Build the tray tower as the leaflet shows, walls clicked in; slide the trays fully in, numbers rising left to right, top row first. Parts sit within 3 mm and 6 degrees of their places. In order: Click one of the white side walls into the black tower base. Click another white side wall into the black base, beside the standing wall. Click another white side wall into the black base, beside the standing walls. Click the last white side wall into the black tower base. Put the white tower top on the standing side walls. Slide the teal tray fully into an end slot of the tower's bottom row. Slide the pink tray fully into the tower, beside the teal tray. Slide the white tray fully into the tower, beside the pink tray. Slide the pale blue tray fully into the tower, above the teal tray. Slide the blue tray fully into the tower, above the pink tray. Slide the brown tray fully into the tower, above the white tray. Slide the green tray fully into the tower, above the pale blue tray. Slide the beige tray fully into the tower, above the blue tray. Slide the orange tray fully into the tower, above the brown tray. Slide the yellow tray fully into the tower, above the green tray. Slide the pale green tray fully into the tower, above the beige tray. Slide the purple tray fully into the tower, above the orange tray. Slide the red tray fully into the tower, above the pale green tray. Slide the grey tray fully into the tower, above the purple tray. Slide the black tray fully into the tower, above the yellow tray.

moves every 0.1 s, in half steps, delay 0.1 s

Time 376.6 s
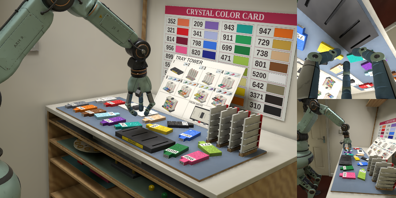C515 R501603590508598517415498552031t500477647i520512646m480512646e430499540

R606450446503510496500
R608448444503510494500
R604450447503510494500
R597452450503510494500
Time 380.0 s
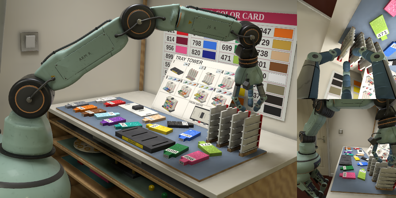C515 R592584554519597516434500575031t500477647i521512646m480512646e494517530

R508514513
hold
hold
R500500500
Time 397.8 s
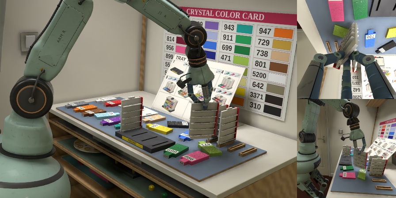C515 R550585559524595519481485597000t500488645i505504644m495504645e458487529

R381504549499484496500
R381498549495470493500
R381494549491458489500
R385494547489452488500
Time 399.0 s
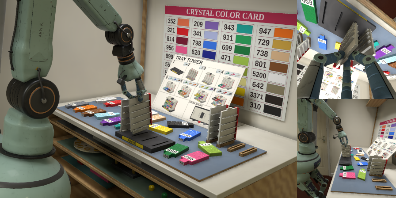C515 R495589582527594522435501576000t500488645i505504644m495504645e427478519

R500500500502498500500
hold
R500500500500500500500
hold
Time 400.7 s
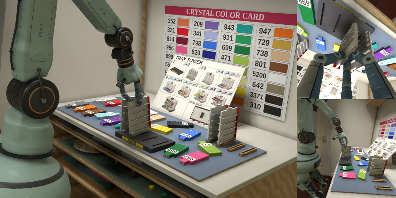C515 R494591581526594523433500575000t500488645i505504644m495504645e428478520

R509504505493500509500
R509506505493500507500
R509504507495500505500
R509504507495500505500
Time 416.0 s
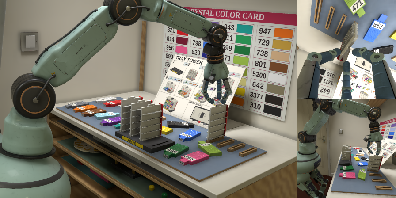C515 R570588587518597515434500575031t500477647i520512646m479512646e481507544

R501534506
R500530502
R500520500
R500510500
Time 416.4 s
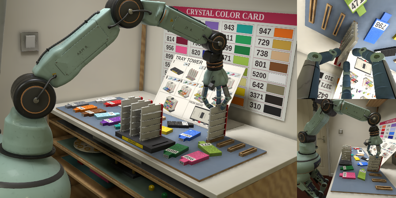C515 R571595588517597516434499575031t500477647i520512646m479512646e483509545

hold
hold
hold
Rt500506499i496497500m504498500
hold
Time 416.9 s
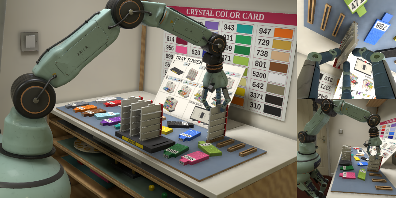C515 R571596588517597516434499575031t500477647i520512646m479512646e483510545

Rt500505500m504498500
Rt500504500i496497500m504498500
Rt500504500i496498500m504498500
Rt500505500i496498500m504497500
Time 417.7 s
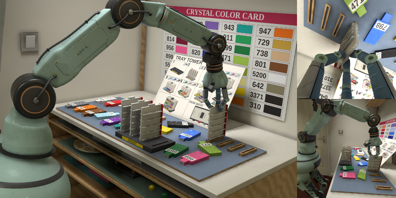C515 R571596588518597516434499575011t500488647i511507647m488507647e483510545

Ri501500499m505497499
Rm506496499
Rm506496499
Rt500506497i494496497m507495495
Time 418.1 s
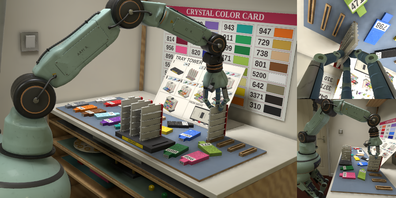C515 R571596588518597516434499575009t500486647i512507646m492505647e483510545

Rt500518490i480489487m519488484
Rt500527483i470483476m529482472
R500496500t500528481i471483474m530481470
R500488500t500527482m529481471
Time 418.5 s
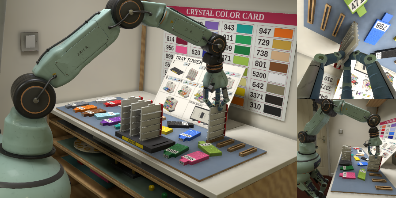C515 R571596588517597516434499575001t500489646i506505644m496505645e483510545

R491480495500502500500
R476472487502508500500
R451466473506514499500
R425468460508518499500
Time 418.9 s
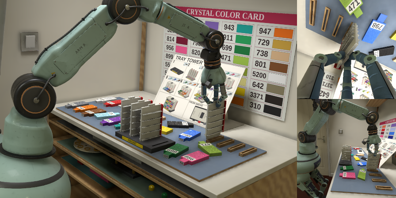C515 R567591587518597517437499578001t500489645i506505644m496505645e480506543

R404474449506512499500
R391480443504502497500
R387486440503494494500
R383490440501488492500
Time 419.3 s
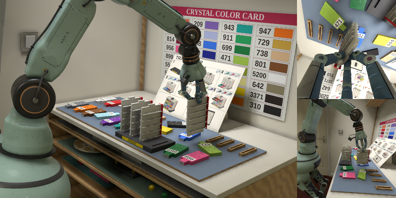C515 R546586575523595520442497582001t500489645i506505644m496505645e461490535

R387494442501486494500
R392500447501488496500
R411506458498492498500t500526483
R433512471498494500500
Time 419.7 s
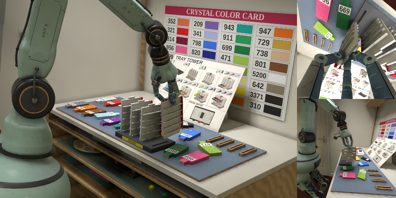C515 R522585564526594523435499576001t500489645i506505644m496505645e438480525

R460516483
R485516492
R496512497500500500500
hold
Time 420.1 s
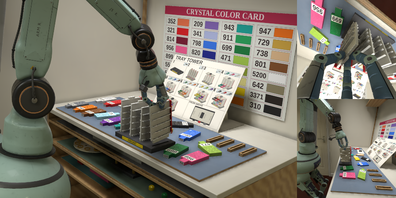C515 R514588560526594523434500575001t500489645i506505644m496505645e430479522

hold
hold
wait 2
R500502500500504500500
R498506498
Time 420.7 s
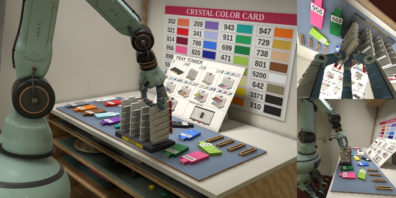C515 R514589560526594523434500575001t500489645i506505644m496505645e431479523

R498510498
R500512500
R500508500
Rt500525483m530480470
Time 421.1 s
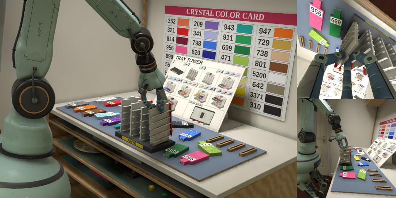C515 R514591560527594523435500576001t500489645i506505644m496505645e432479523

hold
Rm529481471
hold
R504500503497500504500
R507502505495500507500
R509506505495500509500
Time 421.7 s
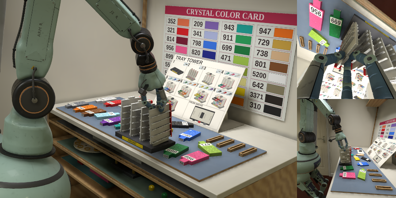C515 R514591560526594522435500576001t500489645i506505644m496505645e432479523

R509504505495500509500
R509504507493500507500
R509504507495500505500
R507506507497502506500
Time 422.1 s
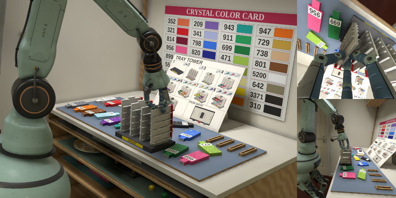C515 R516592561520596518435499576001t500489645i506505644m496505645e438480525

R506508503
R502510502498500500500
R500510500
R498510500
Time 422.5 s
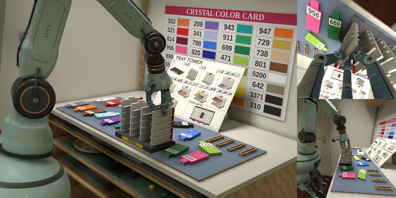C515 R517594562517597516436499577001t500489645i506505644m496505645e441481527

R500514500t500525484
R500518500
hold
R500514500t500526482
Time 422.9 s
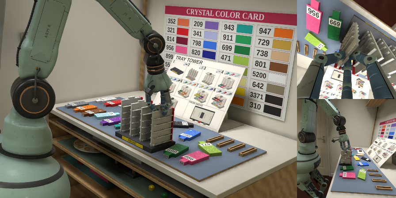C515 R517595562518597516436499577000t500489645i506505643m496505645e441481527

R502500500
Rt500526483
hold
hold
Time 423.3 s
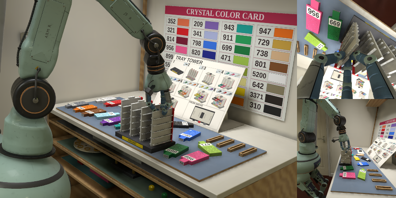C515 R517594562518597516436499577001t500489645i506505644m496505645e441481527

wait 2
R500502500t500514492i485490489m516489487
R500500500t500500499i499500500m501500500
R500498500t500498500i502501500m498501500
Rt500496500i503502500m497502500
R500498500t500490500i509504500m488506500
R500496500t500480501i516508502m479509501
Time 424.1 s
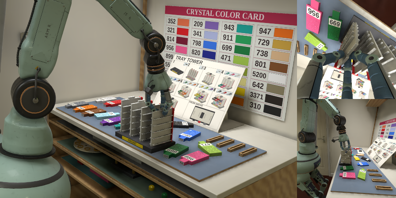C515 R517594562518597516436499577008t500485645i509507644m493507645e441481527

R500490500t500486501i515507502m481508501
R502484500i511505502m488505501
R503476506500506502500
R508468519501514504500
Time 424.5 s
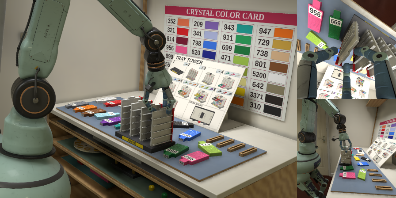C515 R517591562518597516436499577043t500470646i525514646m474516646e440481526

R518464543503528508500
R526466564502542512500i501501500
R527484584502554516500
R525506598502564516500
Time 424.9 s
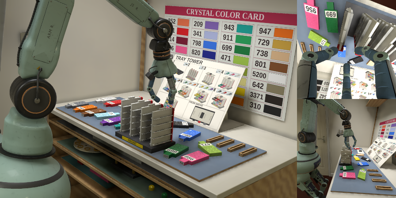C515 R522584573514598513458494591045t500469646i526515647m473516647e442482529

R514532605502570516500
R504552605502570514500
R502564607500570512500
R502568605500570512500
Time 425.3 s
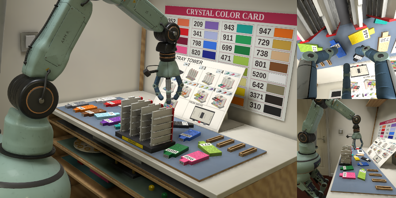C515 R524592596508599507509493599046t500469646i527516647m473516647e456490542

R506570606501572510500
R512568607499572510500
R515560597499566508500
R517552585499558504500
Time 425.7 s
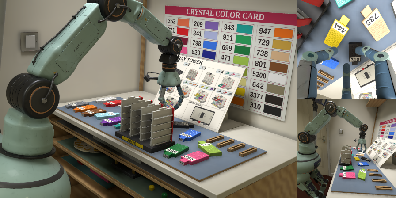C515 R526607619501600501559498581046t500469646i527516647m473516647e468505559

R512538562500542502500
R507524539502528502500
R504512519502514500500
hold
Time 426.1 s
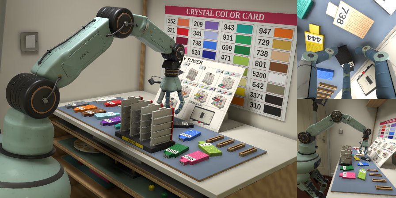C515 R528614631499600500580501561046t500469646i527516647m473516647e474519570

hold
hold
B500501500
B500505500
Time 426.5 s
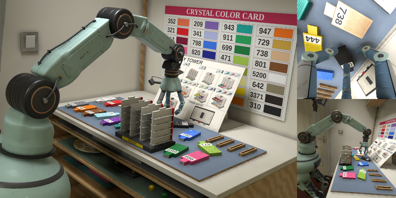C515 R528615631500600500580500560046t500469646i527516647m473516647e474520571

B500510500
B501515500
B501519500
B501524499
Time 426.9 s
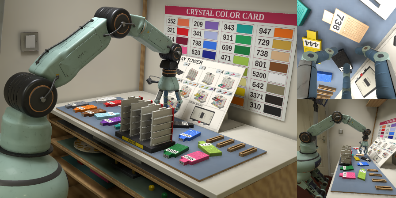C515 R525614635500600500580500560046t500469646i527516647m473516647e471520573

B501527499
B502531500
B502533500
B502535499
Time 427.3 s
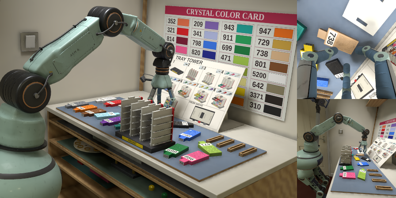C515 R518614644500600500580500560046t500469646i527516647m473516647e464520582

B501536499
B501536500
B502536500
B502535499
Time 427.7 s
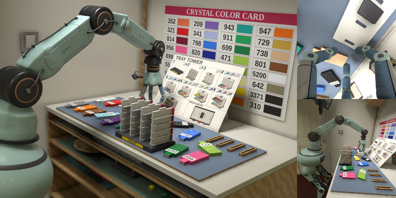C515 R508614657500600500580500560046t500469646i527516647m473516647e454520595

B501533499
B501531500
B501529500
B501525499
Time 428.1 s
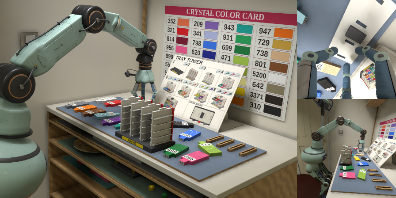C515 R499615668500600500580500560046t500469646i527516647m473516647e445520606

B501521499
B501516500
B501512500
B501507500
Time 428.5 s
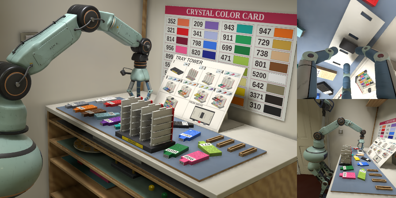C515 R494615674500600500580500560046t500469646i527516647m473516647e440520614

hold
hold
hold
hold
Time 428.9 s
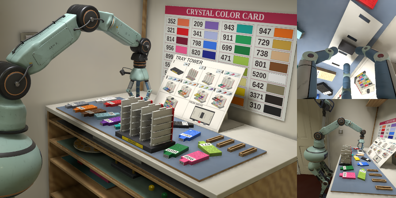C515 R494615675500600500580500560046t500469646i527516647m473516647e439520615

hold
R497504504
R497508506
R497512506
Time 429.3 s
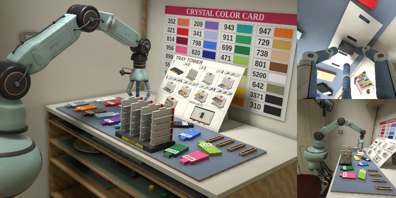C515 R493615676500600500580500560046t500469646i527516647m473516647e439520615

R495512507
R497512506
R500512502
hold
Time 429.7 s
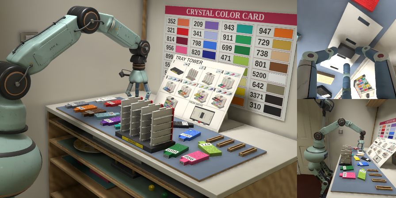C515 R493618677500600500580500560046t500469646i527516647m473516647e439521616

hold
hold
R498506498
R499514496
R499522494498498500500
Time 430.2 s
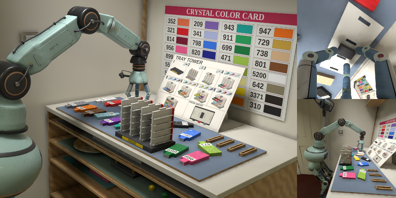C515 R493619677500600500580500560046t500469646i527516647m473516647e439522617

R499526494
R500522498
R500514500
R500506500
